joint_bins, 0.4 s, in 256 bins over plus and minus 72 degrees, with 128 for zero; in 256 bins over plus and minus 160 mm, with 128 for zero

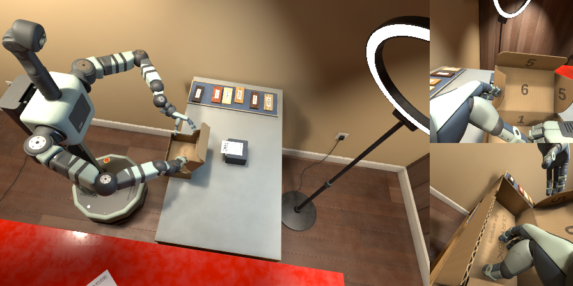R joints 84 24 79 68 41 -15 -110, 574 -50 875, 0 -1 -100, 35 94 -1, 58, tips 13 7 105, 17 74 105, 3 81 105, -10 71 102. L joints 73 50 100 111 26 35 -18, 585 82 1018, 30 -76 -58, -93 -37 0, 81, tips 13 11 103, 18 -89 104, 4 -90 106, -11 -92 102. Torso joints 770. Base. Camera 756 -631 2179, -1 50 -86, 99 14 7

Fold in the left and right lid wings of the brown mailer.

140 136 134 138 140 119 128 75 128 133 127 128 122 128 128 123 128 128 126 128 142 149 130 129 150 95 115 231 128 120 129 128 132 129 129 132 128 128 133 128 130 128 128 128
